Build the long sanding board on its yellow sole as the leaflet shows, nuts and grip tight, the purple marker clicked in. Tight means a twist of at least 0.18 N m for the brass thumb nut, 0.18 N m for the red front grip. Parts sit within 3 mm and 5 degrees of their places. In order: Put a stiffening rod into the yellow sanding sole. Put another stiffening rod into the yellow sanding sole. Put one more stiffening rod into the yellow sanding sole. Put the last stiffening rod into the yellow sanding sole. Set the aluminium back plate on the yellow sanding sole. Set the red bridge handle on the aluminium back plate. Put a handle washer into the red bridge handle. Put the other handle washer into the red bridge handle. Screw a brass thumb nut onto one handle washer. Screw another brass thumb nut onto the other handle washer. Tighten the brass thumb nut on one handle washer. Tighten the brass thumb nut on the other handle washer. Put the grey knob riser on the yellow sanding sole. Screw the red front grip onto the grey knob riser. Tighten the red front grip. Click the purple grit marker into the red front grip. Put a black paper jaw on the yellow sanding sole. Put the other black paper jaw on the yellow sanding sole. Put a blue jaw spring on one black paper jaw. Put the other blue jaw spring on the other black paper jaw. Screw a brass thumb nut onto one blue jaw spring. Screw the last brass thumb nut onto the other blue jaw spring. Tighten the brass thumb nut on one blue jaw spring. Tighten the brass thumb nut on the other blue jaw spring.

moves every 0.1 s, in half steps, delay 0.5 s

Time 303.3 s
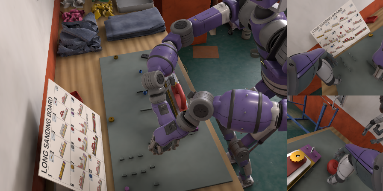C545 R510721420500600500535500406064t515507625i524586625m506586626r490540566e531662506 L505692378500600500598500519038t515480624i524427625m506427625r490460566e602640365

Rt500504500i500495500m500494500
Rt500504500i500495500m500495500
Rt500504500i500494500m500494500
Rt500502499i499498499m500498499
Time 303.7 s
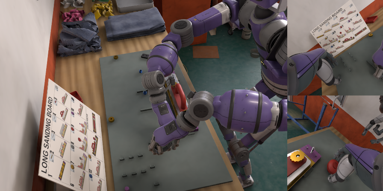C545 R510721420500600500535500406051t515513625i524579626m506580626r490540566e531662506 L505692378500600500598500519038t515480624i524427625m506427625r490460566e602640365

Rt501509498i499496499m500496498r500500499
Rt501517497i499494498m500494497r500500497
Rt501519497i499492499m500493498
Ri499491499m500492498r500500497
